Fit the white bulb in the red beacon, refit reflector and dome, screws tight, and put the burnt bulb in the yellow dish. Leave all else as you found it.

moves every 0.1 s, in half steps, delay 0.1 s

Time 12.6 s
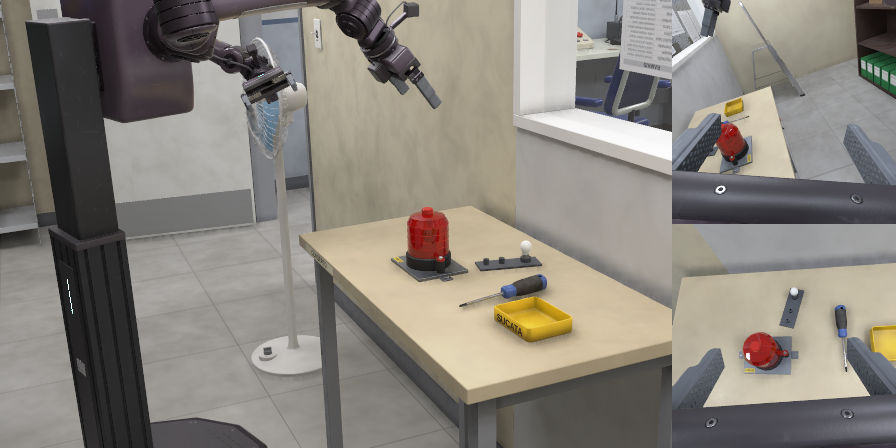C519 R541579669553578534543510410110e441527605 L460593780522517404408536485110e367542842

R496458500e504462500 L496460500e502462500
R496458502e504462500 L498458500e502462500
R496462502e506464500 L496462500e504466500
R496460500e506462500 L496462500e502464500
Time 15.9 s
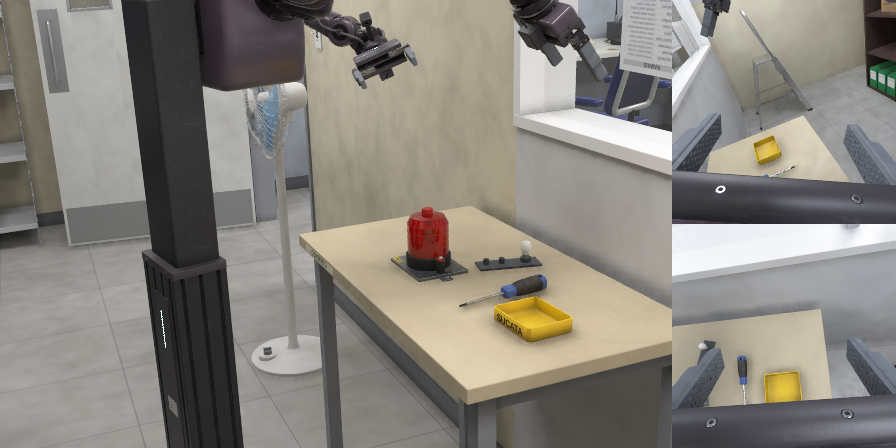C519 R602561599556578529535510407110e493507547 L532575717513517402407536494110e443523790

B513450491
B512454492
B511459493
B510463494
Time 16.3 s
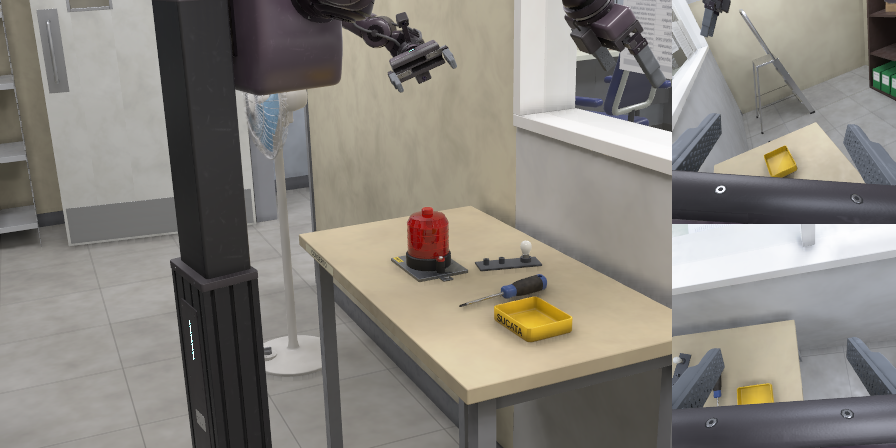C519 R617562579557578528532510406110e507507530 L550575700510517402407536496110e463523774

B509468495
B507474496
B505480496
B504486497
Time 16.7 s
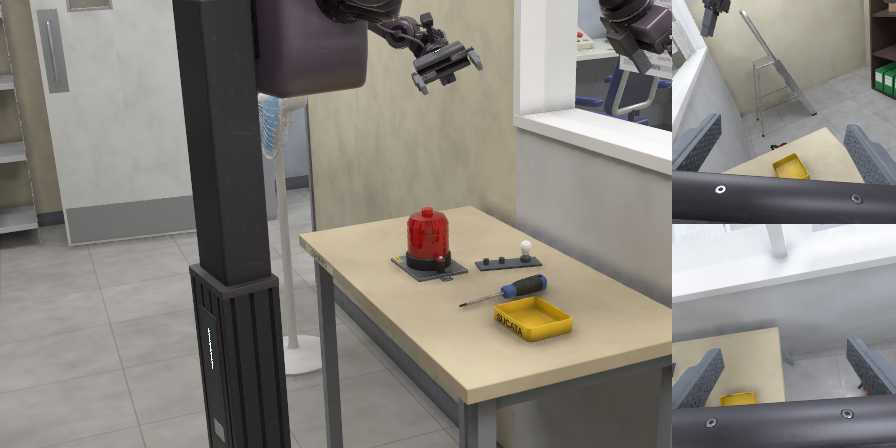C519 R627562566557578527531510405110e517507517 L561575688509517402407536498110e478523762

B502492499
hold
hold
hold
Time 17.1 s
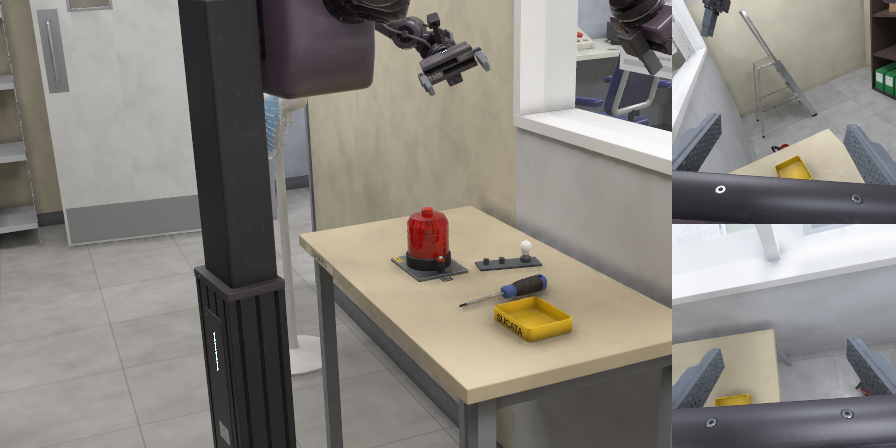C519 R627561565557578527530510405110e519507516 L562575686508517402407536498110e480523760

hold
hold
hold
R498500502
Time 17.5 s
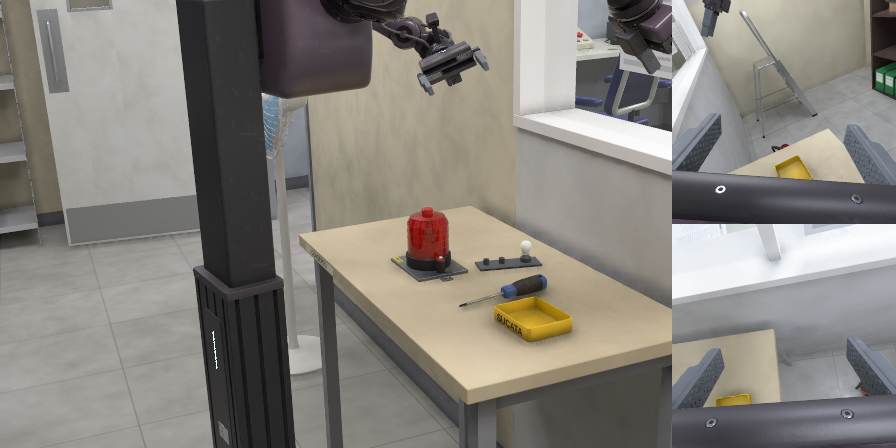C519 R628561565557578526530510405110e519508516 L562575686509517402407536498110e480523760

R499504508
R505512514498500500500
R510524523498498502500
R516534529498498502500
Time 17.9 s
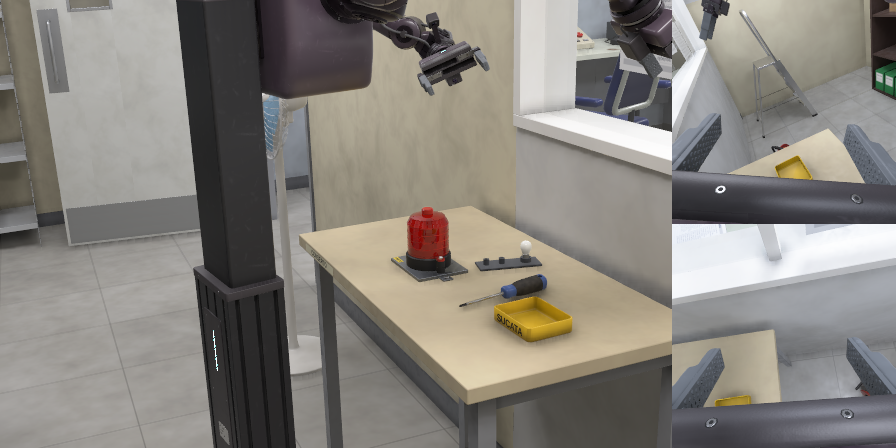C519 R629565568557578526531509405110e523508516 L562575686509517402407536498110e480523760

R519544536498498504500
R521552544496498504500
R520562552496498504500
R515572561496500504500
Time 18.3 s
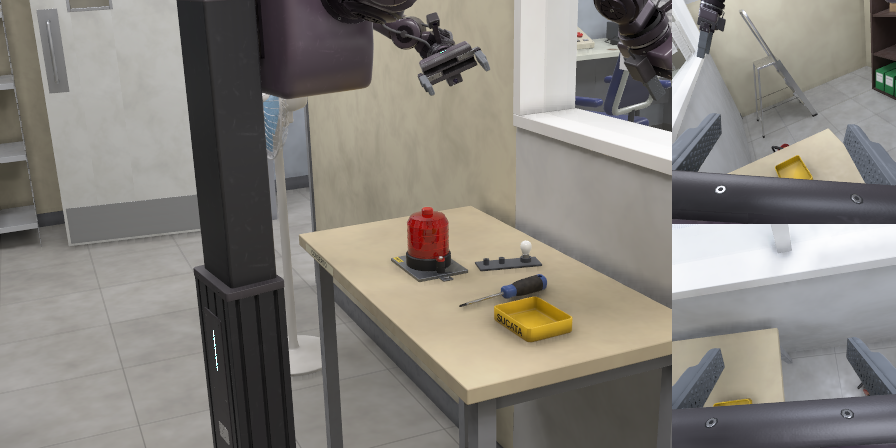C519 R635577577554581525532508406110e536511517 L562575686508517402407536498110e480523760

R509582569496498504500
R502588574496498504500
R494596580496498506500
R484600585496498506500
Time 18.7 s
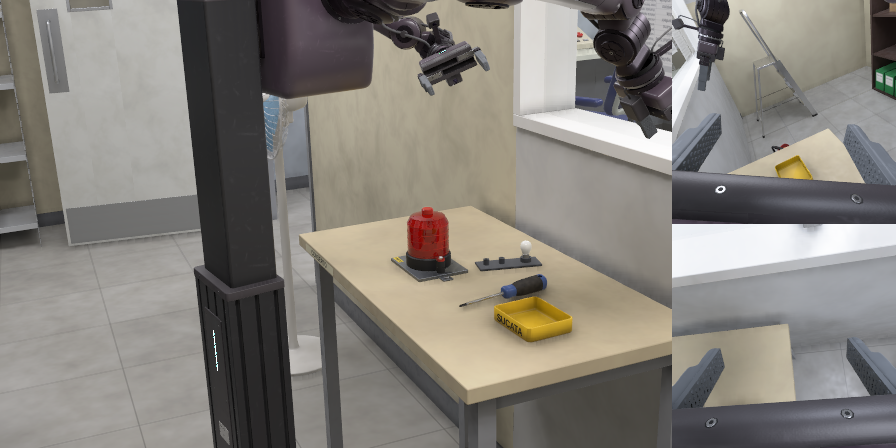C519 R636597594550584523533506406110e553519523 L562575686509517402407536498110e480523760

R473604588494498506500
R461604591494498506500
R449602592496498506500
R437600590496498506500
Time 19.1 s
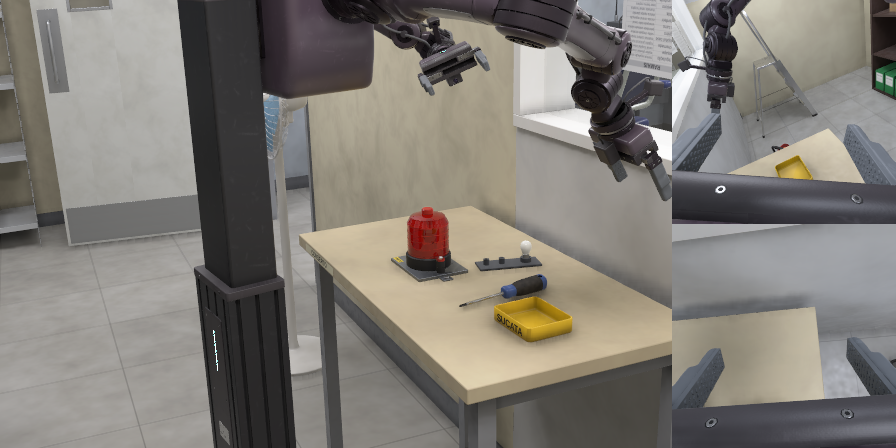C519 R630618611546586520534504406110e565530531 L562575686509517402407536498110e480523760

R427592587496496504500
R419586584496496504500
R414578578496498504500
R412568572496498504500
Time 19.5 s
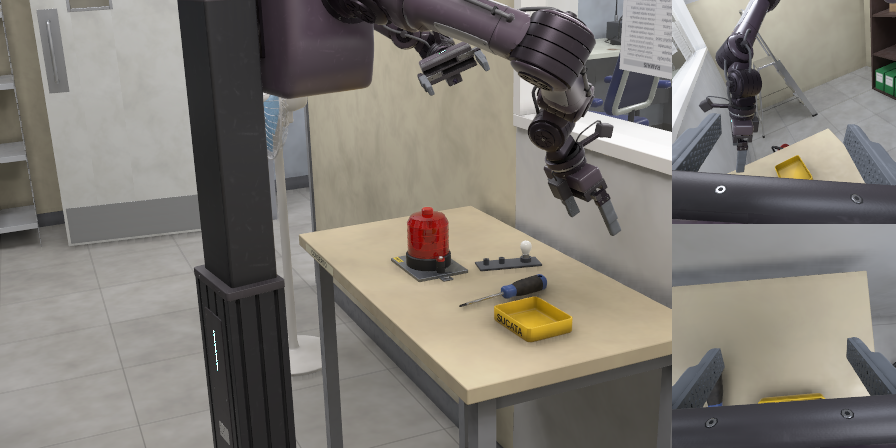C519 R612641632542589518536501407110e574550548 L562575687509517402407536498110e480523760

R415558568
R417548560498498502500
R422540550498498502500
R433530543500498502500
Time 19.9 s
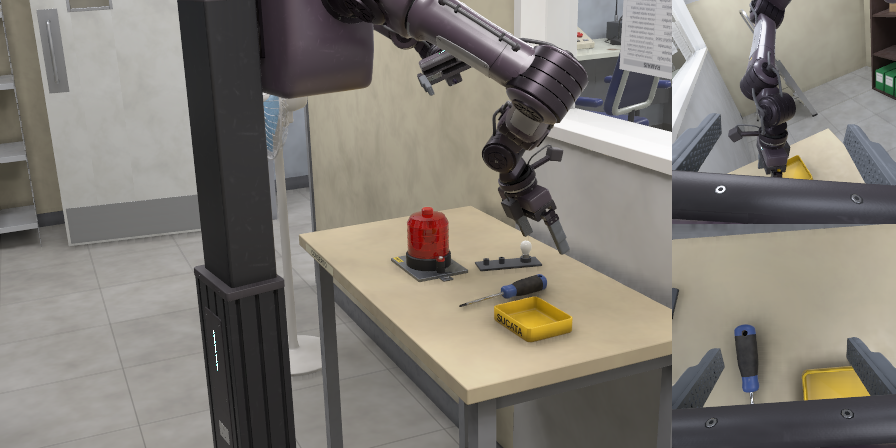C519 R594653646540590516537500407110e575562560 L562575687509517402407536498110e480523760

R441524536500498502500
R452516526
R465510517
R479506508
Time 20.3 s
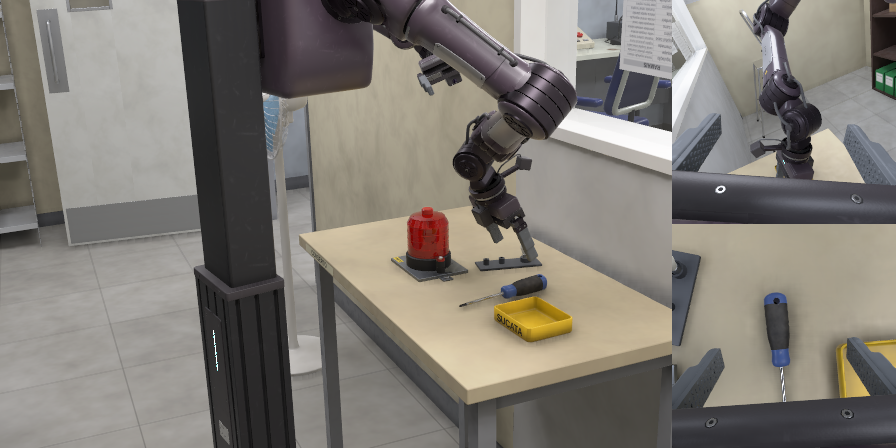C519 R583657653539590516538500408110e573568566 L562575687509517402407536498110e480523760

R492502503
hold
hold
hold
hold
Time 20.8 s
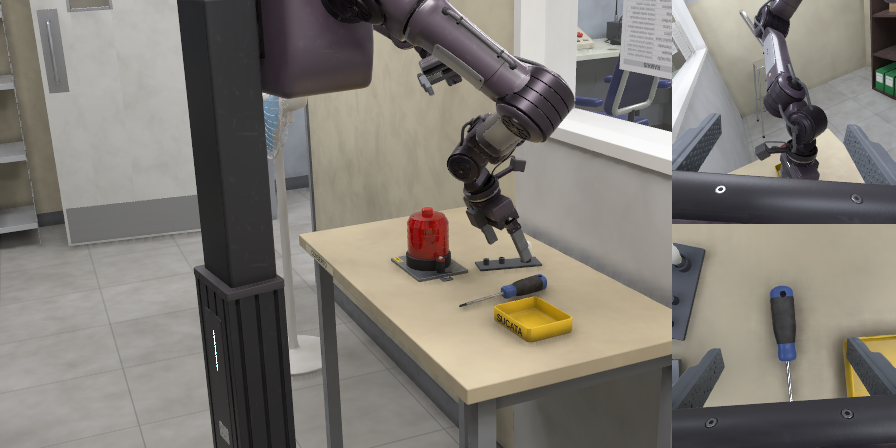C519 R582657653539591517538500408110e573568567 L562575687508517402407536498110e480523760

R498498498
hold
R498498498
hold
R498498498
hold
R498502498500500500460
R498514498500500500460
R498530500500498500460
R498550500
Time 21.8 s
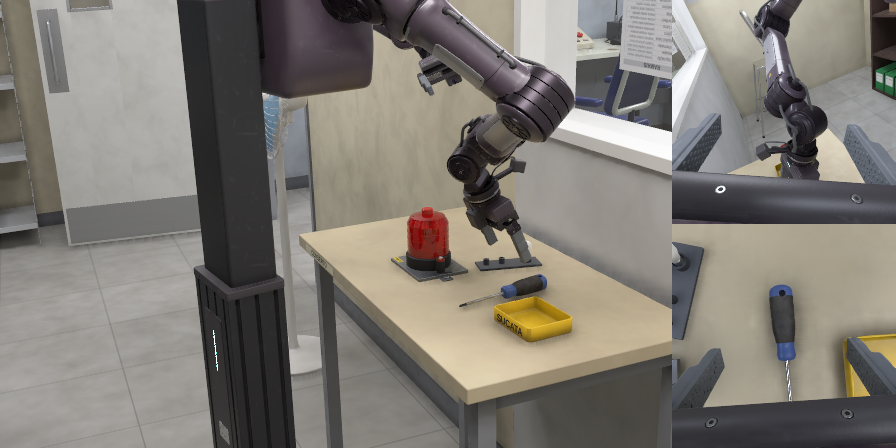C519 R582659653539591516538500408110e573568568 L562575687509517402407536498110e480523760

R498560498498498500460
R496558498500500500471
R498550498500500500500
R498542498
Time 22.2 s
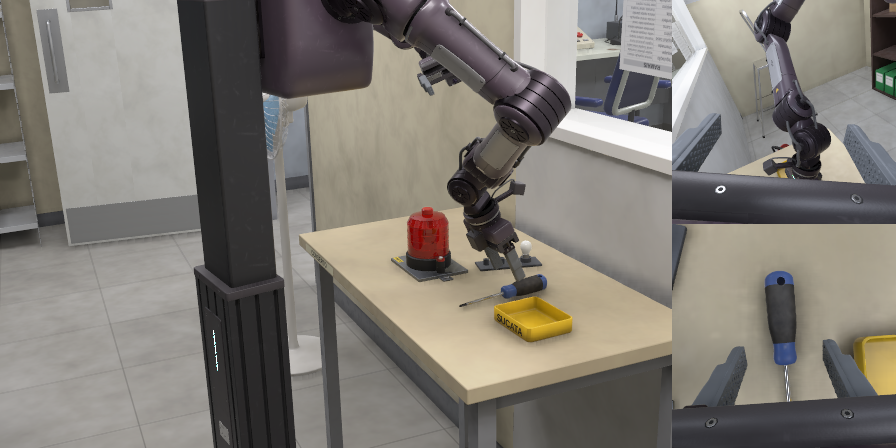C519 R582672653539591516539500408060e573571572 L562575687509517402407536498110e480523760

R498536500
R498530498
R498520500
hold
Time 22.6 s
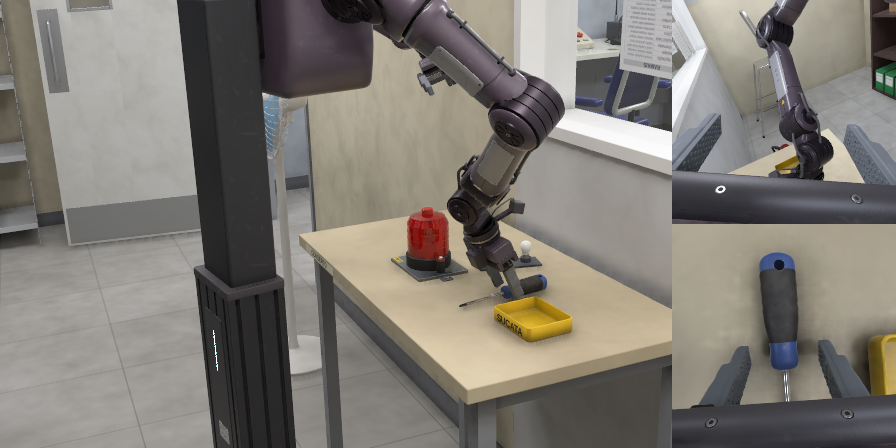C519 R582680653539591516539499408060e572573576 L562575687509517402407536498110e480523760

R498500498
R498498498502500500460
R498500498500500500460
R500500498500500500460
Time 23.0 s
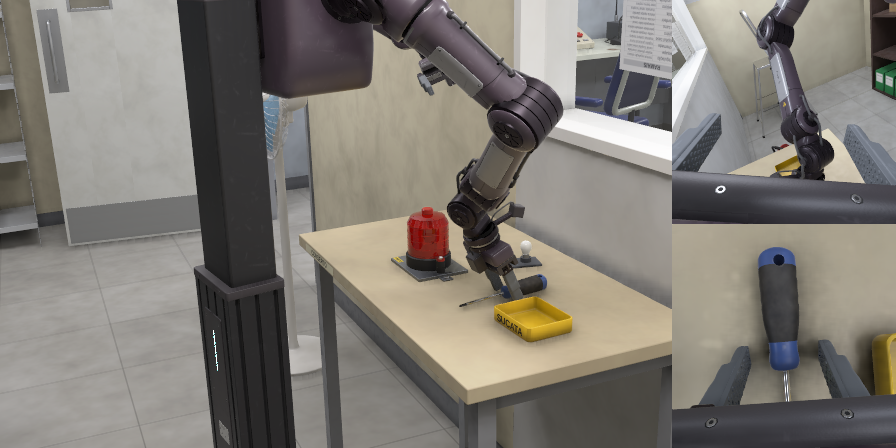C519 R582681653539591516539500408060e572573576 L562575687509517402407536498110e480523760

R500498500500500500460
R498498498500500500461
hold
hold
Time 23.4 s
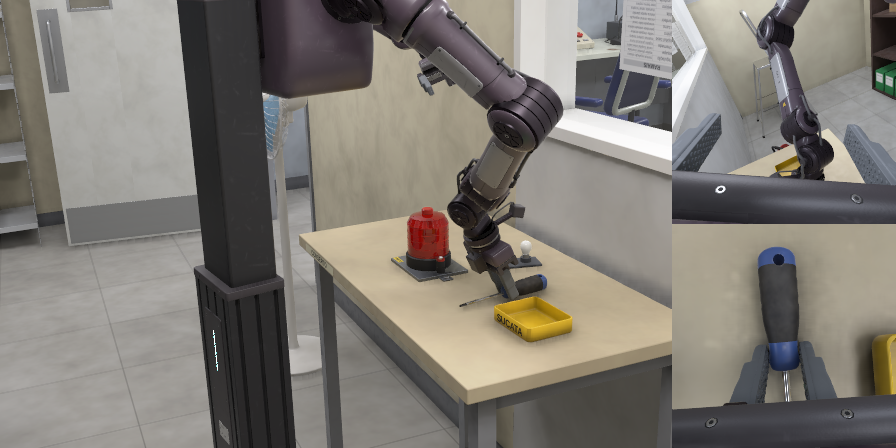C519 R582681653538591516539500408027e572573576 L562575687509517402407536498110e480523760

hold
R500486500 L496502498502498506460
R500472500 L496506498505494516460
R500456500502496500500 L494512498508488531460
R496444500504488502500 L494516496509484545500
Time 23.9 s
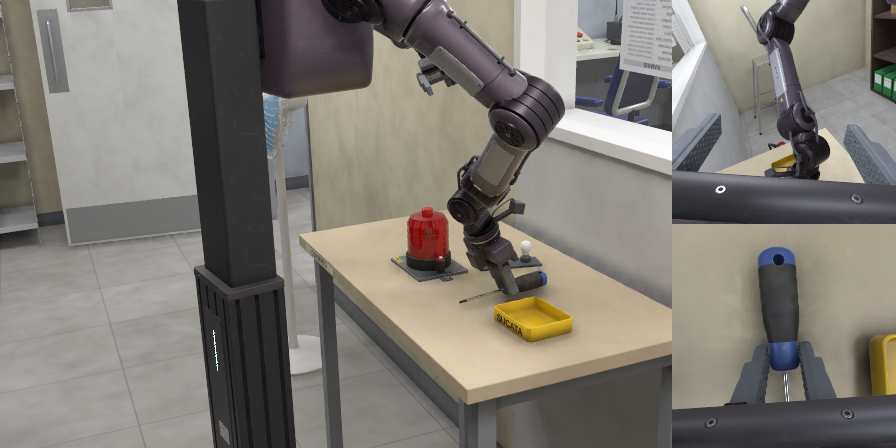C519 R582677653538591516540500408026e573571573 L562577687510520403404527496110e478522761

R494434506508472507500 L494518496510480553500
R489432511511456511500 L496518496512476555460
R487434515515446511500 L496516496512472555472
R485440517518444507500 L494516498510470555500
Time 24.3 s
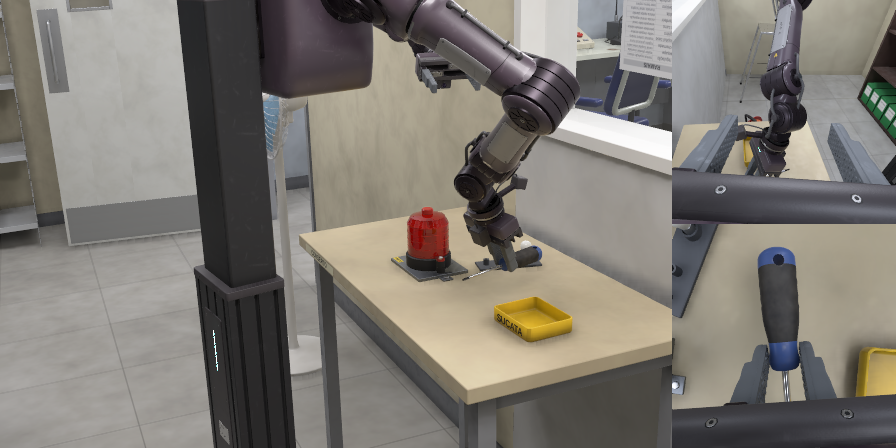C519 R580662655527591531561509422026e577561564 L561581686515533407403488480069e475521761

R483444519522444506500 L494516498508470555500
R481446519524444504500 L496514498508468555500
R483446519526446502500 L496514500508464553500
R483448519528448500500 L494514500506462551500
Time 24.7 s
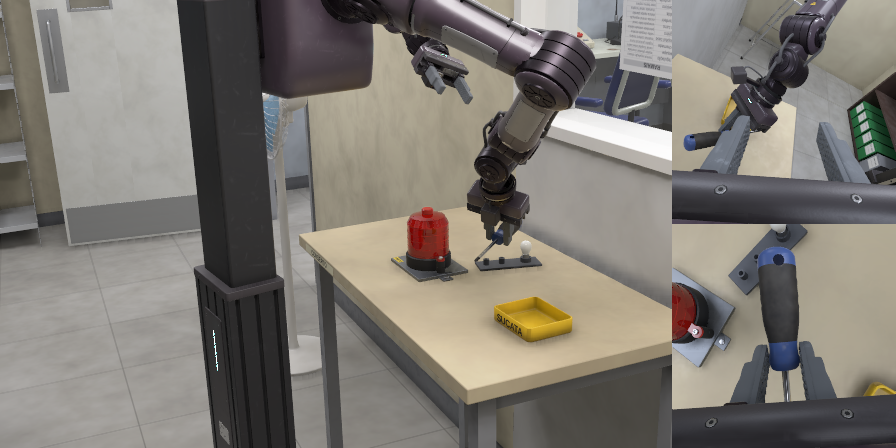C519 R577652659508586550585520452026e578554557 L561584686520544413420456459059e474520762

R480448521532450496500 L494514500506460551500
R480446521535452495500 L496514500504458548500
R481444519535452495500 L496514500505458546500e502496502
R481444519537454493500 L494516500503456546500e506490498
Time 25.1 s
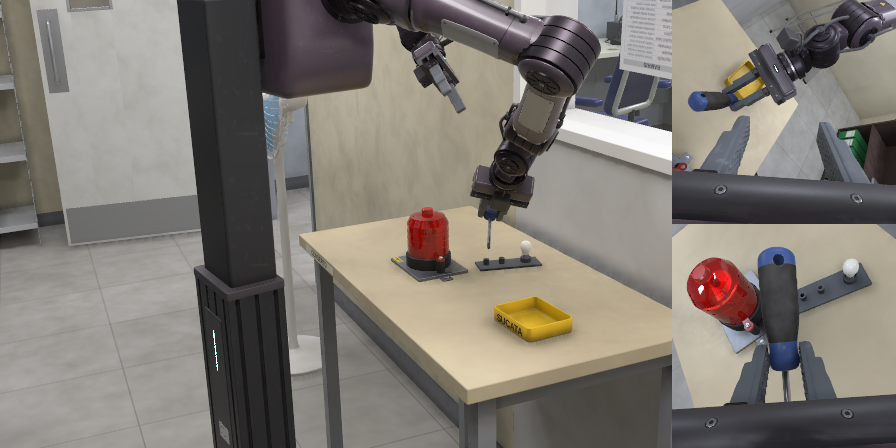C519 R573638664484570570597524499026e578548552 L560588686527559423464432436059e471520762

R478442520541456491500 L494516500503454544500e506494498
R478436520543460491500e509490509 L494516500503452540500
R481434519541466491500e509490509 L494516498501454536500
R481436519537470491500 L492516499500458532500
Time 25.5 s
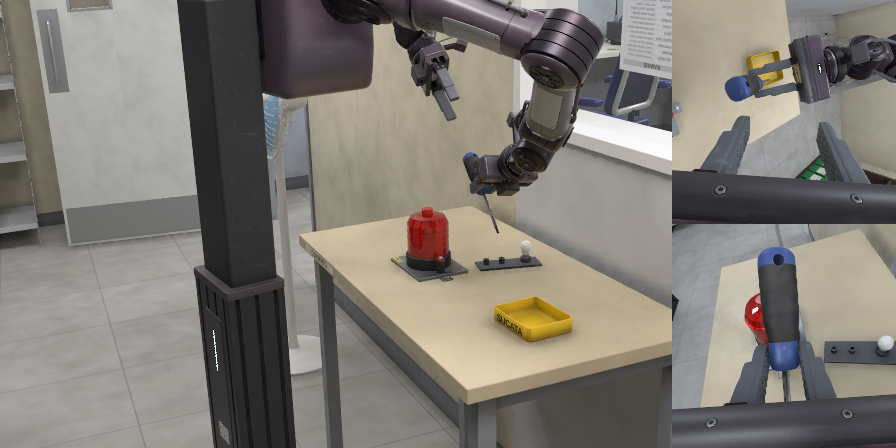C519 R569627668465551579594514532026e579546552 L559591686530568434506429430059e471519762

R483450513527480494500 L494512500500468524500
R491466509516490497500 L496506498499480514500
R494484504 L496504498500492506500
R496494500502498500500
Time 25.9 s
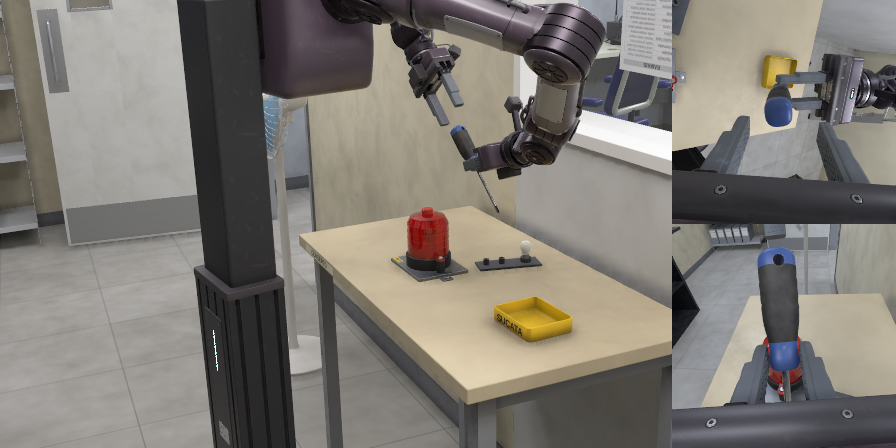C519 R567616671454536582587500549026e580545553 L559594686532574441536433435059e472520762

hold
hold
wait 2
R496500500 L494498500
hold
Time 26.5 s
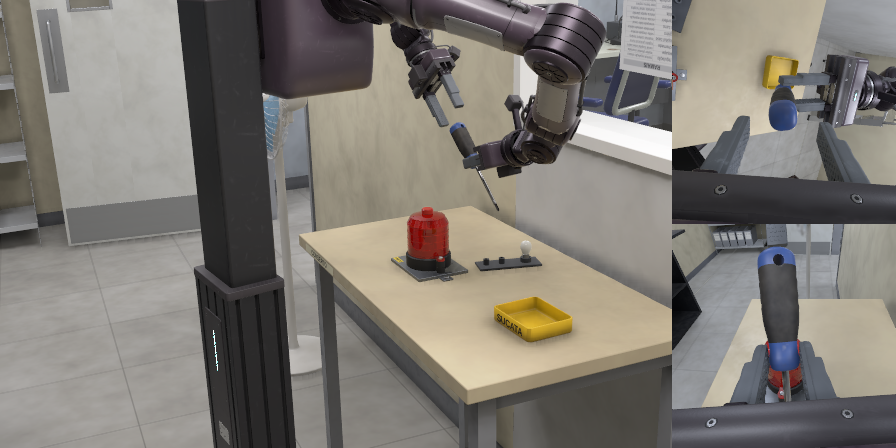C519 R567616671454535581587500549026e580545553 L559594686532574441536433435059e472520762

hold
hold
L500506494
L503514488
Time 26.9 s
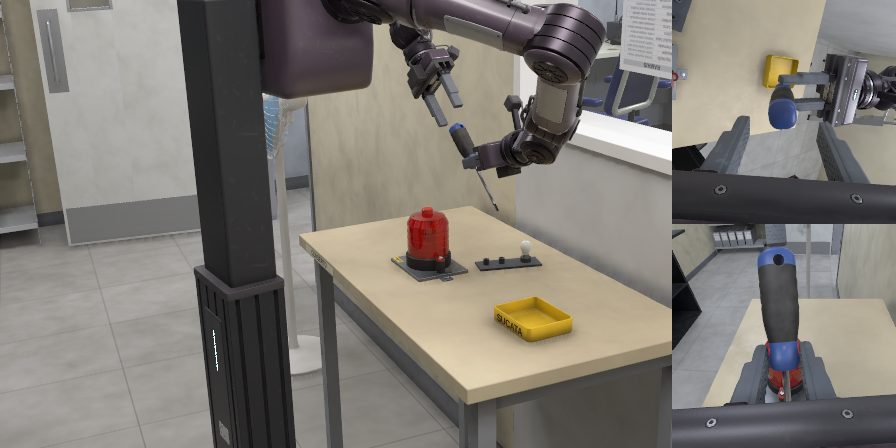C519 R566616671454535581587500549026e580545553 L558595686532574441536433435059e472520762

L508526479500498500500
L512534473
L514538469
L514538469
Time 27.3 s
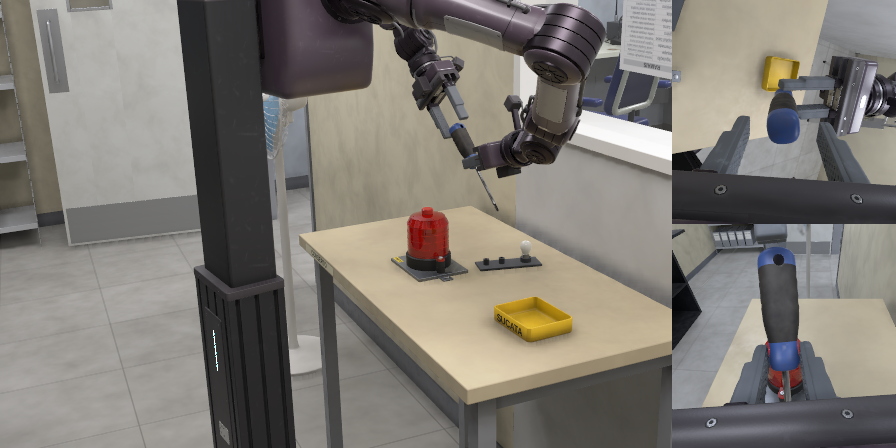C519 R566616671454535581587500549026e580545553 L561602680533574442537433436059e479524760

L514536469
L514532473
L510526479
L505516486
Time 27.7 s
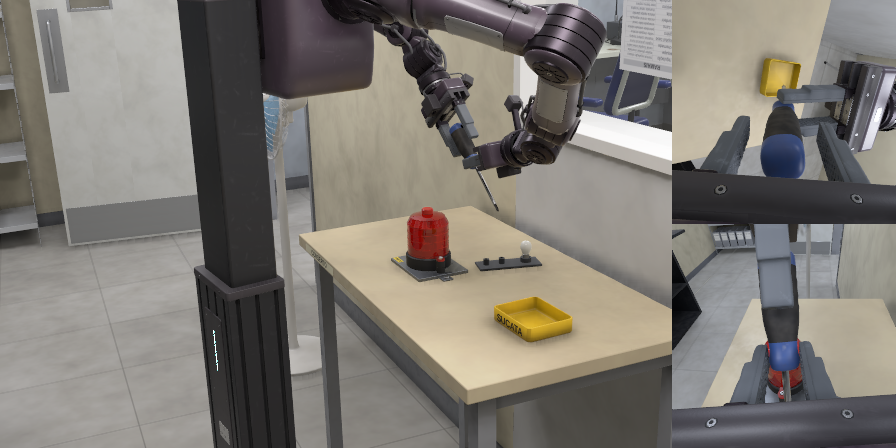C519 R566616671454535581587500549026e580545553 L565610674533574442537433436059e487528758

L501506492
hold
hold
L498500502500500500460
L498500502500500500460
